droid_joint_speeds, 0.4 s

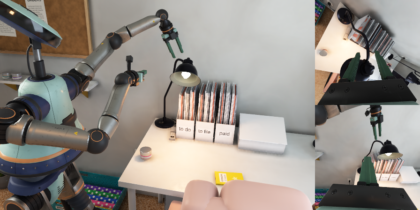R joints 72 -16 -62 86 -123 37 9, 348 342 510, 8 99 -12, 100 -8 1, 0. L joints -28 124 35 42 -75 88 105, 452 654 538, 34 25 -90, 67 61 42, 46. Torso joints 391. Camera 726 -875 892, -23 89 -40, 97 25 0

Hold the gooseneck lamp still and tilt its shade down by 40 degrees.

[0.00, 0.00, 0.00, 0.00, 0.00, 0.00, 0.00, 1.00, -0.19, -0.08, -0.02, 0.02, 0.05, -0.22, 0.00, 0.43, 0.000]
